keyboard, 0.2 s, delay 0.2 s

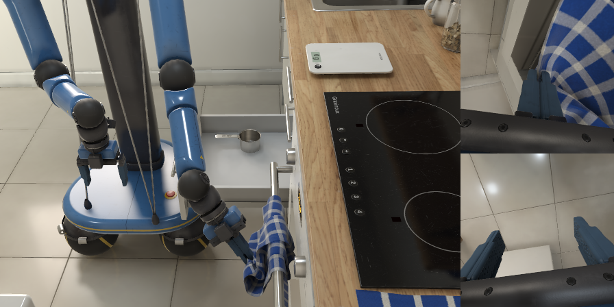R -378 905 1026, 0 100 0, 100 0 -4, 94. L 7 963 793, 56 74 -37, 83 -52 20, 4. Camera 1115, -2 63 78, 100 4 0

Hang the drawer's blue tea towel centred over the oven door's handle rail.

L> z33
